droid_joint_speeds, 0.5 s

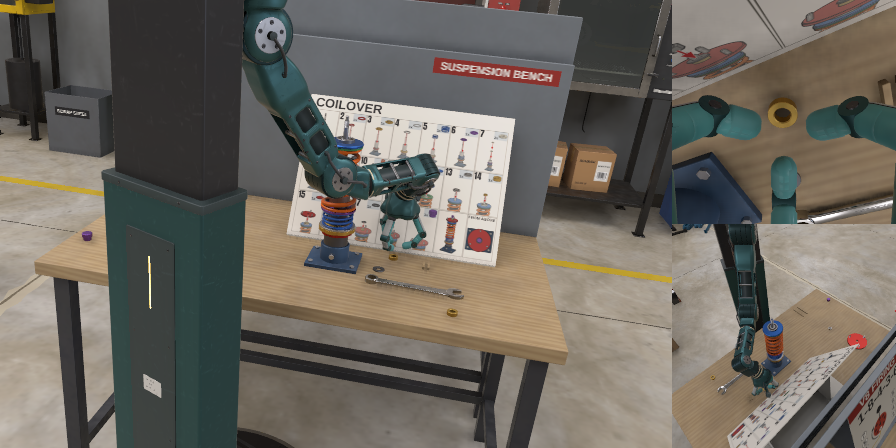R joints 23 28 65 40 -88 98, 533 -113 32, 0 0 -100, -50 -87 0, 34, tips 0 -25 137, 22 13 137, -22 12 137. Torso joints 655. Base. Camera -845 -762 692, 79 48 -37, 54 -83 9

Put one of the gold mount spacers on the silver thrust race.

[0.00, 0.03, -0.28, 0.02, 0.19, -0.16, 0.77, 0.000, 0.000, 0.000, 0.000, 0.000, 0.000, 0.000, 0.000, 0.000, 0.000, 0.000, 0.000, 0.000]
